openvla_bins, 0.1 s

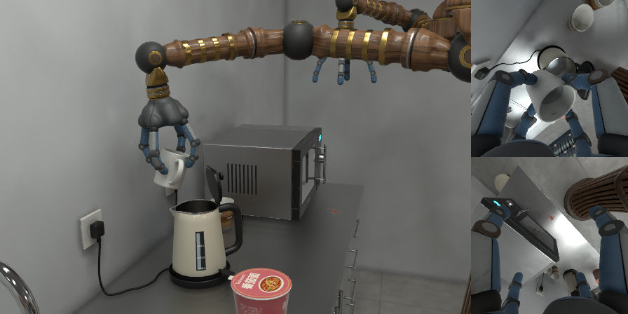R 415 -301 1727, 2 97 23, -33 22 -92, 195, tips 0 -110 179, 109 0 179, 0 109 179, -109 0 179. L -172 15 1232, 15 95 28, 34 -32 88, 75, tips 0 47 178, 46 0 178, 0 -47 178, -49 -1 178. Camera 644, -2 -97 -23

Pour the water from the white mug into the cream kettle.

128 128 128 128 128 128 255 128 128 128 128 128 128 128 128 128 128 128 128 128 128 128 128 128 128 79 128 128 128 128 128 128 128 128 128 128 128 128
